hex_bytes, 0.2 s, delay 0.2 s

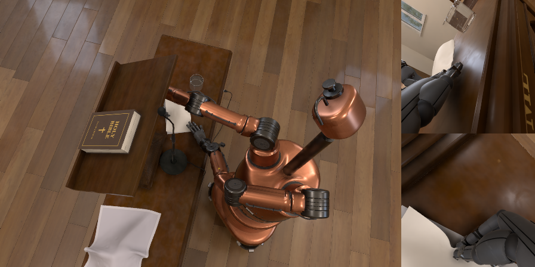R -62 1695 787, 72 63 -30, -65 76 4, 0, tips 11 33 106, 14 43 105, 6 36 58, -9 34 52. L 105 1743 679, -21 96 18, 45 26 -86, 27, tips 47 -87 62, 22 -122 80, 4 -132 82, -15 -122 82. Camera 2467, 7 93 37, 100 -7 0

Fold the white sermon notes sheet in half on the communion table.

7FF800800800800800FFF800800800800800800800800800800800800802802807800800800B3D8008008007FE81180880180A815800800800
